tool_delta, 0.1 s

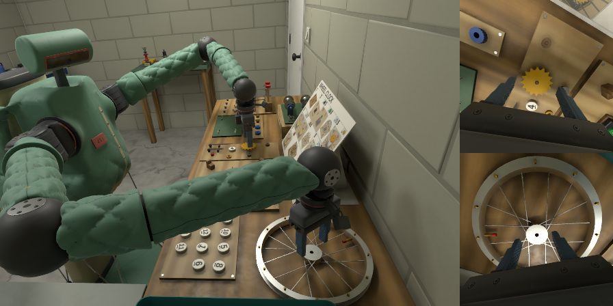R 151 521 481, 0 100 0, -85 0 -53, 62. L 32 517 1052, 1 100 0, 12 0 -99, 84. Base. Camera 559, -4 48 88, 100 8 0

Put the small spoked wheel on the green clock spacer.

R501502513 L500500500 B500500500
